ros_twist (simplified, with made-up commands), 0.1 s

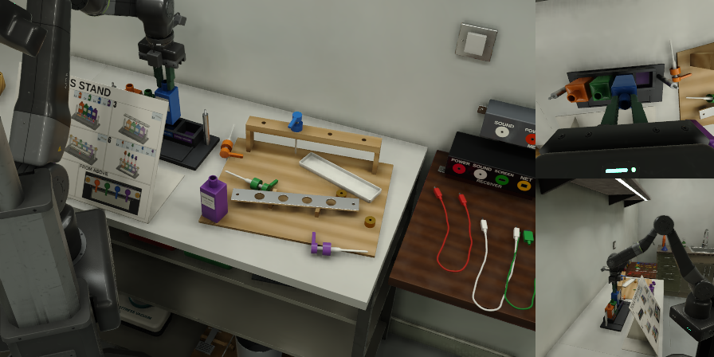R 489 -332 1023, 0 -1 -100, -64 -77 1, 21. Base. Camera -1065 -189 2095, 71 -19 -67, -25 -97 1

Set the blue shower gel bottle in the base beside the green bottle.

twist: {linear: {x: 0.004, y: -0.003, z: -0.022}, angular: {x: 0.00, y: 0.00, z: 0.00}}
gripper: {position: 0.019}
cmd_vel: {linear: {x: 0.000, y: 0.000}, angular: {z: 0.00}}
